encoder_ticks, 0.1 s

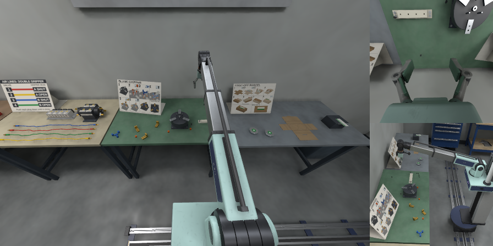R joints -2 103 215 224 0 -103 0, 926 28 295, 0 0 -100, -3 100 0, 82. Torso joints 691. Base. Head -1 47. Camera 35 168 821, 68 -1 -73, -2 -100 0
2027,3219,215,224,2048,877,2049,82,691,0,0,2048,2038,2581

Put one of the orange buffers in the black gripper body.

2010,3200,189,197,2048,895,1952,42,691,0,0,2048,2039,2580
